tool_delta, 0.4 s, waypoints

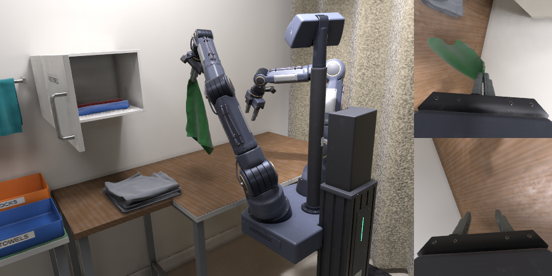R 204 359 1602, -20 88 42, 38 47 -80, 56. L -73 150 1506, -26 79 56, -56 -60 58, 3. Base. Camera 665, -2 28 96, 100 6 0

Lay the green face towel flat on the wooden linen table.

R451474505484458525501 L500500500500500500498 B500500500
